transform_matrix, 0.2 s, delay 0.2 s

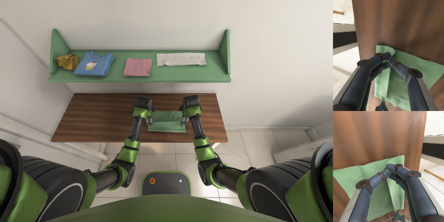R 488 -118 839, -32 7 -95, -95 5 32, 0, tips 0 -4 146, 12 3 146, -12 6 148. L 480 110 838, -32 -7 -95, 95 4 -32, 0, tips 0 6 146, 12 -3 147, -12 -3 146. Base. Camera 103 0 1616, 52 0 -85, 0 -100 0
right matrix: -0.066 -0.946 -0.317 0.488 -0.997 0.047 0.069 -0.118 -0.050 0.321 -0.946 0.839; gripper: 0.000; thumb: 0.000 -0.004 0.146; index: 0.012 0.003 0.146; middle: -0.012 0.006 0.148
left matrix: -0.059 0.946 -0.318 0.480 0.997 0.038 -0.070 0.110 -0.054 -0.321 -0.945 0.838; gripper: 0.000; thumb: 0.000 0.006 0.146; index: 0.012 -0.003 0.147; middle: -0.012 -0.003 0.146
base: 0.000 0.000 0.000

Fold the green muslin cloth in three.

right matrix: -0.068 -0.937 -0.342 0.491 -0.997 0.047 0.068 -0.117 -0.048 0.346 -0.937 0.833; thumb: 0.000 0.021 0.130; index: 0.012 -0.012 0.138; middle: -0.012 -0.015 0.137
left matrix: -0.060 0.939 -0.338 0.483 0.997 0.038 -0.070 0.110 -0.053 -0.341 -0.939 0.832; thumb: 0.000 -0.020 0.131; index: 0.012 0.017 0.136; middle: -0.012 0.015 0.136
